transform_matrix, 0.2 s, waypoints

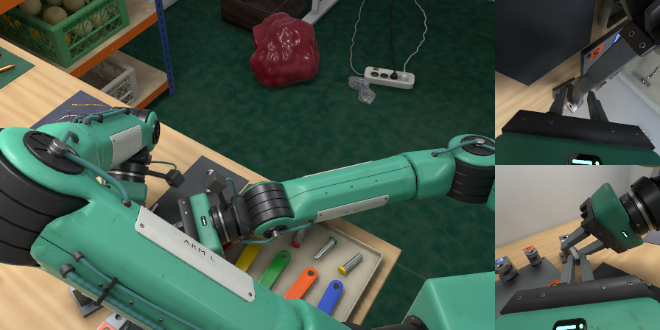R 341 501 50, -15 98 -14, 99 15 1, 12. L 328 547 49, -83 21 -52, -56 -41 72, 40. Camera -81 383 740, 64 -7 -77, -12 -99 0
right matrix: -0.029 0.988 -0.151 0.341 0.137 0.154 0.979 0.501 0.990 0.007 -0.139 0.050; gripper: 0.012
left matrix: 0.065 -0.560 -0.826 0.328 -0.889 -0.409 0.207 0.547 -0.454 0.720 -0.525 0.049; gripper: 0.040

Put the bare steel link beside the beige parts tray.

right matrix: -0.027 0.988 -0.149 0.342 0.137 0.151 0.979 0.502 0.990 0.006 -0.140 0.050; gripper: 0.009
left matrix: 0.066 -0.561 -0.825 0.324 -0.888 -0.410 0.208 0.548 -0.455 0.719 -0.525 0.047; gripper: 0.037
